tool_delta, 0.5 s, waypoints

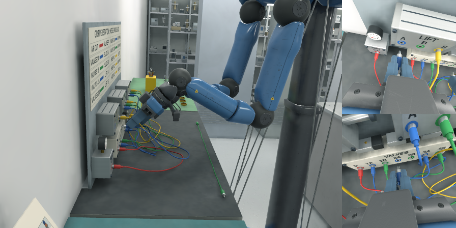R -114 406 1186, -71 71 0, -1 -1 100, 11. L -119 341 993, -71 71 -3, -5 0 100, 11. Base. Camera 529, 1 29 96, 100 -5 0

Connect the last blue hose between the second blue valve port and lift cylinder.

R501501508502500498489 L504500503500500500489 B500500500
